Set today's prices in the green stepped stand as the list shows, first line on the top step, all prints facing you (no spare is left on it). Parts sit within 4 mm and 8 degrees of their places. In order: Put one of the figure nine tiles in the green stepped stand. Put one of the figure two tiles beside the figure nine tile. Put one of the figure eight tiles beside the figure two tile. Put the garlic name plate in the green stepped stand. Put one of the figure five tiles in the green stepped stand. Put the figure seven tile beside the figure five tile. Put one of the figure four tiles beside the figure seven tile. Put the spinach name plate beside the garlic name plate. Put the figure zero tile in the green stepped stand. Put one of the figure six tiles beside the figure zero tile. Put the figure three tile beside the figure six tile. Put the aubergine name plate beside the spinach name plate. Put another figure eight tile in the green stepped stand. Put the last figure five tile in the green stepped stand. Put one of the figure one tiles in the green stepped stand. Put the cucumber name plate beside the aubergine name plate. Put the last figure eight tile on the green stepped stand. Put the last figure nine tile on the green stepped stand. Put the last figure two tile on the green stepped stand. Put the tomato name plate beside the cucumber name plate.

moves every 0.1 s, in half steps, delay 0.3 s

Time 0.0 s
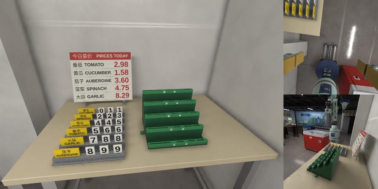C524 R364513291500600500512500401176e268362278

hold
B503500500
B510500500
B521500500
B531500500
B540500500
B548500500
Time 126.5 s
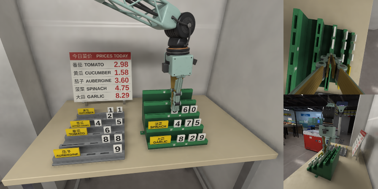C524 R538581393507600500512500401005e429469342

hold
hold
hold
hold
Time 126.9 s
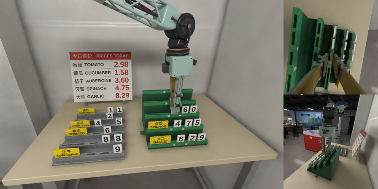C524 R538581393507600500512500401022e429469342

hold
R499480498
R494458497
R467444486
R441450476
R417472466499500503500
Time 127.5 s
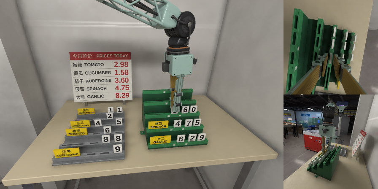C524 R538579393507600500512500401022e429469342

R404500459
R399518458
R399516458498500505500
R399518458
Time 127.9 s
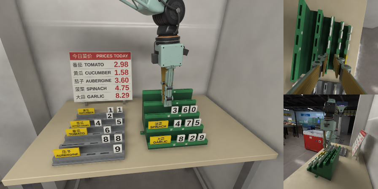C524 R524571387507600501512500401022e419453337

R401520457
R399518458499500507500
R401518457
R401520457498500508500
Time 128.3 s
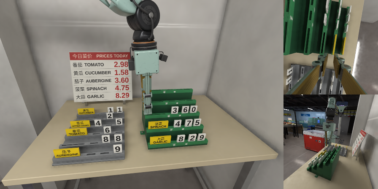C524 R502576377507600501512500401022e405436331

R399520458
R401520457498500508500
R401518457
R402520459
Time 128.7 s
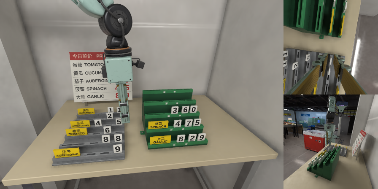C524 R480580368505600501512501401022e393425325

R402518459497502506500
R402518456498502508500
R402522456
R404528459
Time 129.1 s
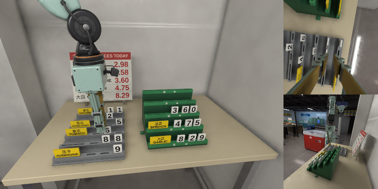C524 R457584358504600501512501401022e382416321

R413534463498500505500
R437544473
R463552484
R484548493
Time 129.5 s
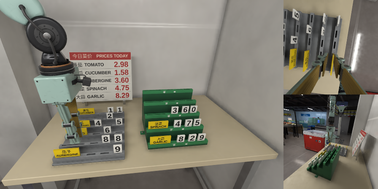C524 R436590349502600501511501401022e373411316

R496532497
R500514500
R500504500
hold
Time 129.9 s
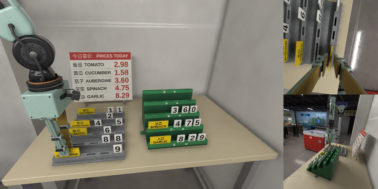C524 R429600346501600500511500401022e376412318

hold
R500500500500500500478
hold
hold
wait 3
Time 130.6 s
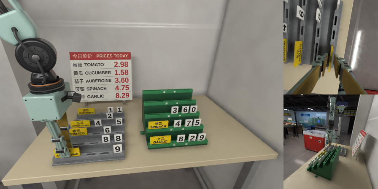C524 R429601346500600500511500401022e377414319

R500498500
R500480500
R501458502
R501430502
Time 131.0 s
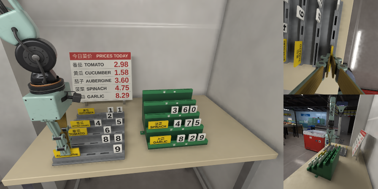C524 R429601346500600500511500401005e377414319

R509412504
R530410513
R554424527
R577450540
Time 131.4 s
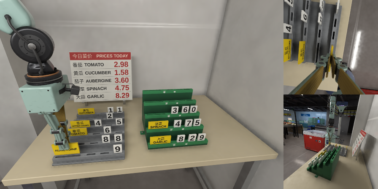C524 R429592346501600500511500401005e370409315

R592474547
R598490549
R598492549
R601492549
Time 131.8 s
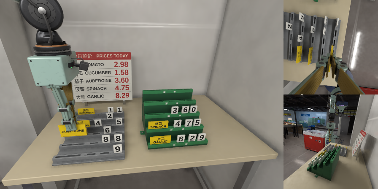C524 R439575351500600500511500401005e366407313

R601492549
R601492549
R601492549
R599492550
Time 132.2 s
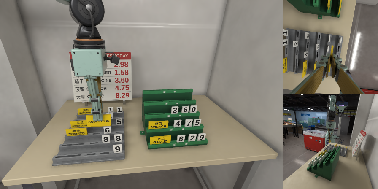C524 R461572362498600499511499401005e380415320

R599494550
R601494549
R601494549
R598496549
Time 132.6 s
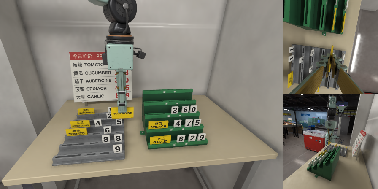C524 R482570373498600499511500401005e393425327

R592502547
R577516540
R557532528
R534536516
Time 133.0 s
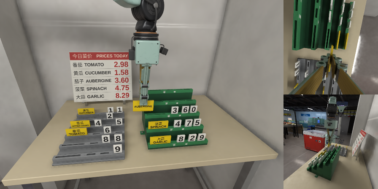C524 R503568383498600499511499401005e407439334

R515528506
R503516501
hold
hold
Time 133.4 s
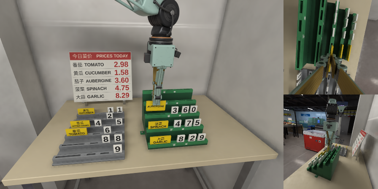C524 R516573390499600499511500401005e417452339

hold
R500502500
R500508500
R500510500
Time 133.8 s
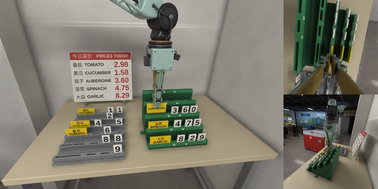C524 R516575390500600500511500401005e417451339

R500512500
R500510500
R500512500
R500512500
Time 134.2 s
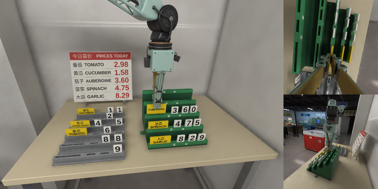C524 R516576390500600500511500401005e417452339

R500512500
R500512500
R500512500
R500510500
